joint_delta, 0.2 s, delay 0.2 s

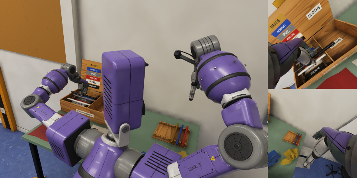R joints 34 140 53 94 -52 90 -139, 375 -189 458, 0 0 -100, 100 0 0, 96, tips 15 -12 123, 21 106 124, 4 106 125, -13 107 122. L joints 131 92 -76 88 90 -81 -1, 451 537 158, -10 -2 -100, -99 -4 10, 6, tips 15 -36 124, 21 -58 125, 4 -57 126, -12 -55 122. Torso joints 330. Base. Camera -312 -315 787, 76 46 -46, 54 -84 6

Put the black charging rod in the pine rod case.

R501503501493501504497500 L486542482461502528454494t499483494i500510496m500503499r500503499 T497 B500500500
